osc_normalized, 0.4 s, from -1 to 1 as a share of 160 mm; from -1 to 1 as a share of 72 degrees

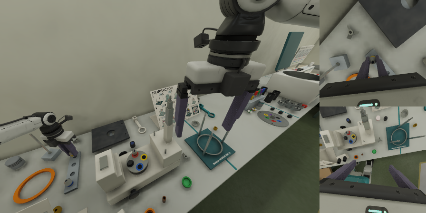R 336 -162 1160, 0 0 -100, 0 -100 0, 128. L 572 422 806, 0 0 -100, -24 -97 0, 24. Base. Head -9 35. Camera 157 -14 1372, 81 -13 -58, -16 -99 0

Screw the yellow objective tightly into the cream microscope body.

[0.000, 0.000, 0.000, 0.000, 0.000, 0.000, -1.00, -0.056, -0.172, 0.399, -0.003, -0.003, 0.112, 0.73, 0.000, 0.000, 0.000, 0.000, 0.000]
